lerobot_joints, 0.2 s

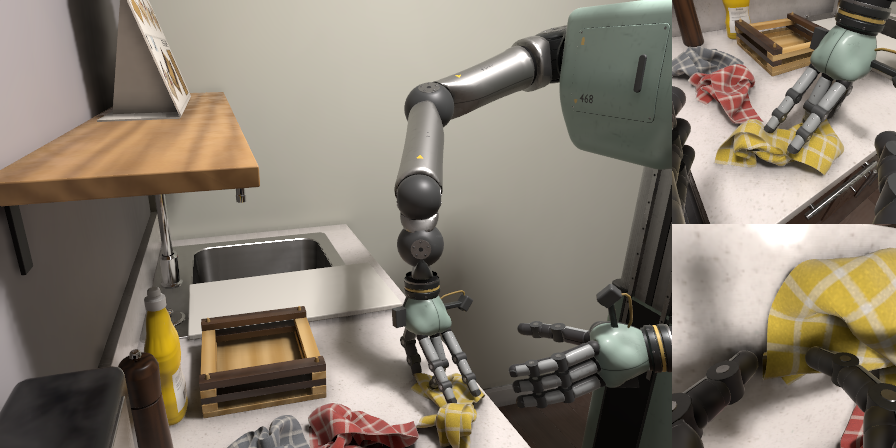R joints 75 -4 -111 62 -57 0 57, 515 100 932, -2 17 -99, -18 97 17, 33, tips 0 -28 145, 23 103 129, 0 23 147, -23 102 129. L joints -36 25 19 120 -41 4 112, 431 248 1054, 77 -56 -30, -59 -81 -1, 126, tips 0 76 145, 23 -74 147, 0 -74 147, -23 -74 147. Torso joints 938. Base. Camera 839 753 1465, -23 -91 -33, -97 25 -1
{"right_j1.pos": 75.4, "right_j2.pos": -4.0, "right_j3.pos": -110.7, "right_j4.pos": 62.3, "right_j5.pos": -57.5, "right_j6.pos": 0.4, "right_j7.pos": 57.5, "right_grip.pos": 26, "right_thumb_x.pos": 0.0, "right_thumb_y.pos": -27.9, "right_thumb_z.pos": 144.6, "right_index_x.pos": 23.0, "right_index_y.pos": 102.7, "right_index_z.pos": 129.0, "right_middle_x.pos": 0.0, "right_middle_y.pos": 22.9, "right_middle_z.pos": 146.8, "right_ring_x.pos": -23.0, "right_ring_y.pos": 102.3, "right_ring_z.pos": 129.4, "left_j1.pos": -36.4, "left_j2.pos": 25.2, "left_j3.pos": 18.6, "left_j4.pos": 120.0, "left_j5.pos": -40.6, "left_j6.pos": 3.9, "left_j7.pos": 112.4, "left_grip.pos": 100, "left_thumb_x.pos": 0.0, "left_thumb_y.pos": 75.7, "left_thumb_z.pos": 144.9, "left_index_x.pos": 23.0, "left_index_y.pos": -74.1, "left_index_z.pos": 146.5, "left_middle_x.pos": 0.0, "left_middle_y.pos": -74.1, "left_middle_z.pos": 146.5, "left_ring_x.pos": -23.0, "left_ring_y.pos": -74.1, "left_ring_z.pos": 146.5, "t1.pos": 938.3, "forward.pos": 0.0, "left.pos": 0.0, "turn_left.pos": 0.0}

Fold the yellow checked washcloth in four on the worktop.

{"right_j1.pos": 75.2, "right_j2.pos": -4.0, "right_j3.pos": -110.7, "right_j4.pos": 62.3, "right_j5.pos": -57.2, "right_j6.pos": 0.4, "right_j7.pos": 57.4, "right_grip.pos": 20, "right_thumb_x.pos": 0.0, "right_thumb_y.pos": -23.9, "right_thumb_z.pos": 144.6, "right_index_x.pos": 23.0, "right_index_y.pos": 103.1, "right_index_z.pos": 129.2, "right_middle_x.pos": 0.0, "right_middle_y.pos": 17.9, "right_middle_z.pos": 146.8, "right_ring_x.pos": -23.0, "right_ring_y.pos": 101.9, "right_ring_z.pos": 129.8, "left_j1.pos": -36.4, "left_j2.pos": 25.2, "left_j3.pos": 18.7, "left_j4.pos": 120.0, "left_j5.pos": -40.6, "left_j6.pos": 3.9, "left_j7.pos": 112.4, "left_grip.pos": 100, "left_thumb_x.pos": 0.0, "left_thumb_y.pos": 75.8, "left_thumb_z.pos": 144.9, "left_index_x.pos": 23.0, "left_index_y.pos": -74.1, "left_index_z.pos": 146.5, "left_middle_x.pos": 0.0, "left_middle_y.pos": -74.1, "left_middle_z.pos": 146.5, "left_ring_x.pos": -23.0, "left_ring_y.pos": -74.1, "left_ring_z.pos": 146.5, "t1.pos": 938.2, "forward.pos": -0.1, "left.pos": 0.1, "turn_left.pos": 0.0}
